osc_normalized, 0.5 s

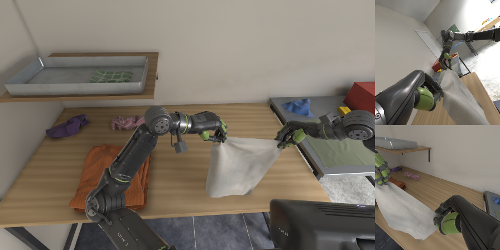R 417 -129 277, -9 50 -86, 98 19 1, 0, tips 16 48 121, 20 58 126, 4 53 124, -12 51 121, -27 53 109. L 411 95 322, 13 -47 -87, -25 84 -49, 0, tips 15 -48 120, 23 -58 125, 4 -57 125, -12 -52 122, -28 -54 110. Base. Camera -46 231 777, 76 -6 -65, -6 -100 1

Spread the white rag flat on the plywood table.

[-0.079, -0.059, 0.189, -0.157, -0.048, -0.084, 1.00, 0.000, 0.000, 0.000, 0.000, 0.000, 0.000, 0.000, 0.000, 0.000, 0.000, 0.000, 0.000, 0.000, 0.000, 0.000, -0.059, -0.011, -0.048, 0.021, 0.010, 0.088, 0.99, 0.000, 0.000, 0.000, 0.000, 0.000, 0.000, 0.000, 0.000, 0.000, 0.000, 0.000, 0.000, 0.000, 0.000, 0.000, 0.000, 0.000, 0.000]
